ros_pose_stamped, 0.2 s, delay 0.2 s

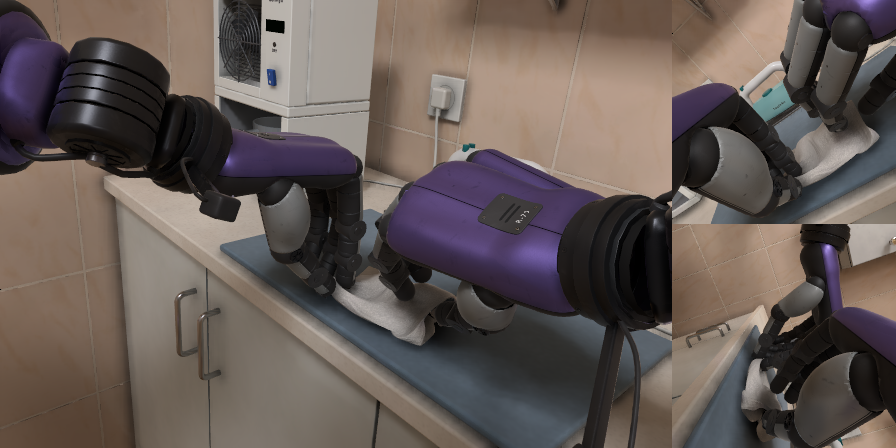R 718 -335 913, 69 0 -72, 43 80 41, 26, tips 26 56 218, 37 108 219, 7 108 219, -22 109 213, -48 112 191. L 794 -221 891, 28 -24 -93, -70 61 -37, 0, tips 26 -69 217, 37 -93 221, 7 -88 218, -22 -88 212, -48 -91 191. Camera 169 -255 1204, 93 5 -37, 8 -99 7
right_pose: {position: {x: 0.7181, y: -0.3346, z: 0.9129}, orientation: {x: 0.290, y: 0.881, z: 0.119, w: 0.353}}
right_gripper: {position: 0.0257}
right_thumb: {thumb_x: 0.0263, thumb_y: 0.0560, thumb_z: 0.2177}
right_index: {index_x: 0.0367, index_y: 0.1079, index_z: 0.2191}
right_middle: {middle_x: 0.0071, middle_y: 0.1079, middle_z: 0.2191}
right_ring: {ring_x: -0.0218, ring_y: 0.1088, ring_z: 0.2127}
right_little: {little_x: -0.0480, little_y: 0.1124, little_z: 0.1912}
left_pose: {position: {x: 0.7940, y: -0.2212, z: 0.8906}, orientation: {x: -0.405, y: 0.894, z: -0.171, w: 0.080}}
left_gripper: {position: 0.0000}
left_thumb: {thumb_x: 0.0260, thumb_y: -0.0689, thumb_z: 0.2172}
left_index: {index_x: 0.0368, index_y: -0.0927, index_z: 0.2207}
left_middle: {middle_x: 0.0069, middle_y: -0.0878, middle_z: 0.2180}
left_ring: {ring_x: -0.0218, ring_y: -0.0878, ring_z: 0.2124}
left_little: {little_x: -0.0481, little_y: -0.0912, little_z: 0.1913}

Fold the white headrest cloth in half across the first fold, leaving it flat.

right_pose: {position: {x: 0.7197, y: -0.3506, z: 0.9516}, orientation: {x: 0.327, y: 0.898, z: 0.114, w: 0.272}}
right_gripper: {position: 0.0441}
right_thumb: {thumb_x: 0.0264, thumb_y: 0.0470, thumb_z: 0.2177}
right_index: {index_x: 0.0367, index_y: 0.1170, index_z: 0.2192}
right_middle: {middle_x: 0.0071, middle_y: 0.1175, middle_z: 0.2192}
right_ring: {ring_x: -0.0218, ring_y: 0.1178, ring_z: 0.2127}
right_little: {little_x: -0.0480, little_y: 0.1214, little_z: 0.1911}
left_pose: {position: {x: 0.7937, y: -0.2212, z: 0.8914}, orientation: {x: -0.405, y: 0.894, z: -0.172, w: 0.081}}
left_thumb: {thumb_x: 0.0289, thumb_y: -0.0931, thumb_z: 0.2085}
left_index: {index_x: 0.0352, index_y: -0.0756, index_z: 0.2142}
left_middle: {middle_x: 0.0078, middle_y: -0.0838, middle_z: 0.2163}
